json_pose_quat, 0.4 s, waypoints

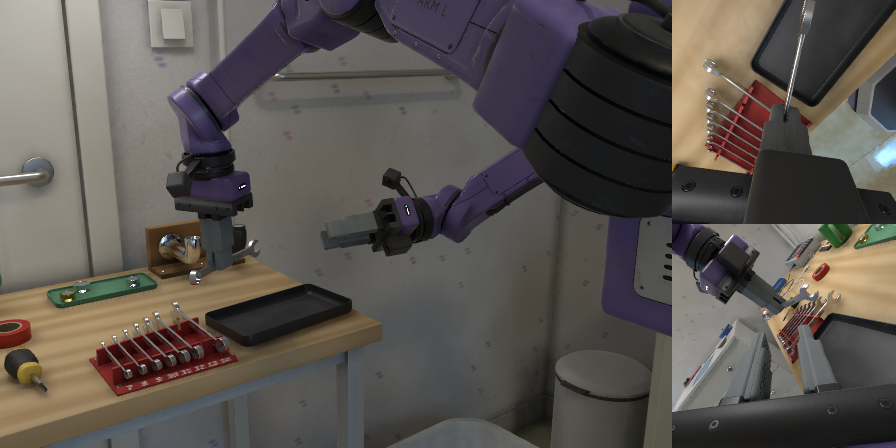R 633 73 130, 26 96 -6, 75 -24 -61, 28. L 658 247 118, 4 -7 -100, -87 -49 0, 3. Camera -160 621 391, 79 -56 -25, -57 -82 -1
{"right": {"position": [0.633, 0.073, 0.130], "rotation": [0.571, -0.691, -0.232, -0.378], "gripper": 0.028}, "left": {"position": [0.658, 0.247, 0.118], "rotation": [0.021, 0.862, -0.505, 0.038], "gripper": 0.003}}

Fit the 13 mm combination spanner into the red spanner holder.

{"right": {"position": [0.633, 0.081, 0.120], "rotation": [0.614, -0.752, -0.055, -0.233]}, "left": {"position": [0.657, 0.270, 0.096], "rotation": [0.013, 0.956, -0.289, 0.042], "gripper": 0.000}}
